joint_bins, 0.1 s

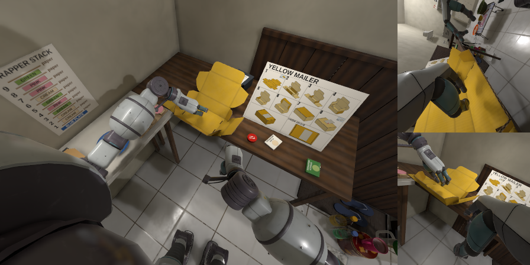R joints 18 34 -60 133 -19 -78 70, 420 4 855, 22 16 -96, 97 1 22, 69, tips 21 10 153, 30 125 155, 7 73 154. L joints 22 31 -10 98 77 -70 -105, 653 221 864, 58 -20 -79, 23 97 -8, 22, tips 22 -42 150, 29 -81 153, 6 -88 153. Torso joints 556. Base. Camera 118 18 1522, 51 19 -84, 34 -94 0

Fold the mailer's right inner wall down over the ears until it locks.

128 129 129 127 130 130 129 134 128 128 128 128 128 128 128 124 125 130 127 126 126 127 128 128 59 129 119 126 128 134 127 128 131 127 128 128 128 128
